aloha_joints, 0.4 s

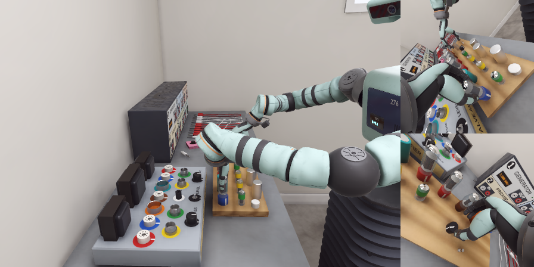R joints 49 57 -40 119 71 -105 99, 513 -215 79, 0 0 -100, 99 -12 0, 40, tips 13 13 105, 18 65 106, 4 66 106. L joints 78 34 -55 59 132 -90 -38, 587 69 88, 0 0 -100, 13 99 0, 28, tips 12 -18 105, 18 -59 106, 4 -59 105. Torso joints 222. Base. Camera 614 730 494, 5 -94 -35, -100 -4 -3
[1.370, 0.598, -0.966, 1.022, 2.296, -1.564, -0.669, 0.35, 0.012, -0.018, 0.105, 0.018, -0.059, 0.106, 0.004, -0.059, 0.105, 0.863, 1.000, -0.703, 2.079, 1.230, -1.832, 1.727, 0.50, 0.013, 0.013, 0.105, 0.018, 0.065, 0.106, 0.004, 0.066, 0.106, 0.222, 0.000, 0.000, 0.000]

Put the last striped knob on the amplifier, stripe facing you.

[1.370, 0.598, -0.966, 1.022, 2.296, -1.564, -0.669, 0.12, 0.012, -0.018, 0.105, 0.018, -0.056, 0.106, 0.004, -0.053, 0.105, 0.863, 1.000, -0.703, 2.078, 1.230, -1.832, 1.727, 0.50, 0.013, 0.013, 0.105, 0.018, 0.065, 0.106, 0.004, 0.066, 0.106, 0.222, 0.000, 0.000, 0.000]
